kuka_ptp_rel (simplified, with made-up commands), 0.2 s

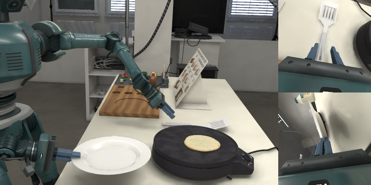R joints -10 39 -17 118 53 -17 70, 459 -162 929, 79 57 -23, -19 -12 -97, 4. L joints 88 56 -117 92 -146 48 -90, 597 385 911, 66 24 -71, 34 -94 0, 42. Torso joints 444. Base. Camera 993 -883 1432, -39 87 -30, 91 41 3

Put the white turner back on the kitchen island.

R: PTP_REL {A1 0.93, A2 -1.14, A3 -0.64, A4 -0.97, A5 -0.55, A6 -0.59, A7 -0.18}
R: GRIP(0.0)
L: PTP_REL {A1 -0.92, A2 -1.38, A3 0.04, A4 -3.47, A5 0.68, A6 -2.07, A7 -0.75}
